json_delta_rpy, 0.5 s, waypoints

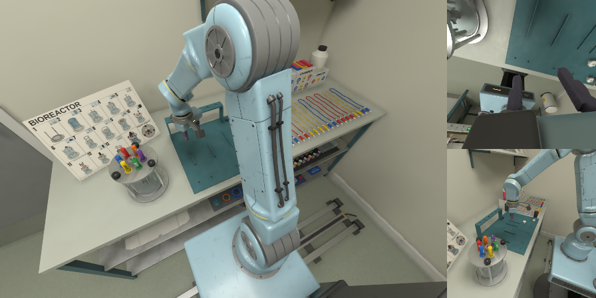R 471 71 229, 0 0 -100, 49 -87 0, 54. Base. Camera 8 150 711, 56 -28 -78, -45 -89 0

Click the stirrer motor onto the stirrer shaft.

{"arm": {"position": {"x": -26.1, "y": -116.9, "z": -26.6}, "rotation": {"roll": -0.2, "pitch": 0.0, "yaw": 0.0}}, "base": {"forward": 0.0, "left": 0.1, "turn_left": 0.0}}
